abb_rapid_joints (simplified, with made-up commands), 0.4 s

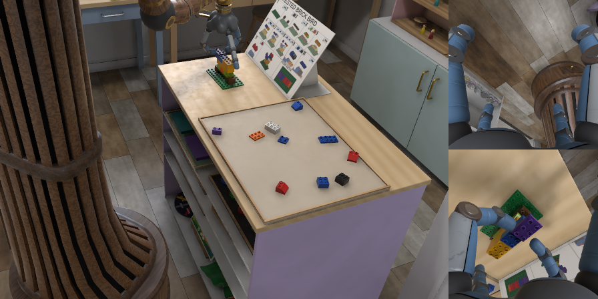R joints -31 32 39 66 -18 -91 31, 743 -141 875, 2 3 -100, 81 -59 0, 41, tips 0 -30 162, 140 0 163, 0 31 163, -139 0 163. L joints -32 24 105 69 -26 -64 85, 429 493 640, 0 0 -100, 85 -53 0, 195, tips 0 110 179, 110 0 179, 0 -110 179, -110 0 179. Torso joints 572. Base. Camera -848 -930 1787, 71 33 -62, 46 -89 5
T_ROB_R: MoveAbsJ [-30.6,31.9,39.3,66.1,-17.9,-90.7,31.1], v10, fine, tool0;
T_ROB_R: g_MoveTo 41.2;
T_ROB_R: Set_thumb [0.0,-30.2,162.4];
T_ROB_R: Set_index [140.0,0.0,162.7];
T_ROB_R: Set_middle [-0.4,30.6,162.6];
T_ROB_R: Set_ring [-139.2,0.0,163.4];
T_ROB_L: MoveAbsJ [-32.0,23.9,105.2,68.7,-25.5,-64.4,85.0], v10, fine, tool0;
T_ROB_L: g_MoveTo 195.4;
T_ROB_L: Set_thumb [0.0,109.7,178.9];
T_ROB_L: Set_index [109.8,0.0,178.8];
T_ROB_L: Set_middle [0.0,-109.8,178.8];
T_ROB_L: Set_ring [-109.8,0.0,178.8];
Set_torso [571.6];
Set_base [0.0,0.0,0.0];

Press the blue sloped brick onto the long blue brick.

T_ROB_R: MoveAbsJ [-31.1,31.2,41.4,71.4,-18.4,-94.4,28.1], v100, fine, tool0;
T_ROB_R: g_MoveTo 41.5;
T_ROB_R: Set_thumb [0.0,-30.2,162.5];
T_ROB_R: Set_index [146.2,0.0,157.3];
T_ROB_R: Set_middle [-0.4,30.8,162.6];
T_ROB_R: Set_ring [-146.3,0.0,157.2];
T_ROB_L: MoveAbsJ [-32.1,23.9,105.3,68.8,-25.5,-64.4,85.0], v10, fine, tool0;
Set_base [0.0,0.1,0.0];
